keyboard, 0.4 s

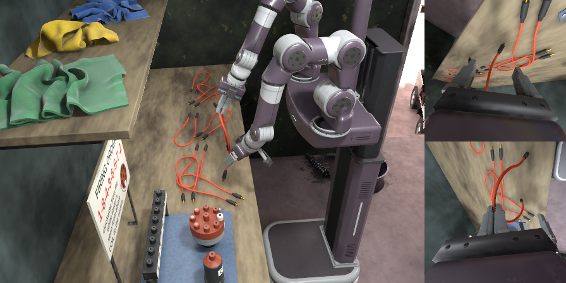R -12 735 1227, -46 89 -3, 89 46 -5, 6. L 42 869 1092, -36 82 45, -79 -1 -61, 80. Base. Camera 1831, -3 58 81, 100 6 0

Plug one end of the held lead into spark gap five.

R> x6 L> d1 f4 w1 k2 e1 l3 x35
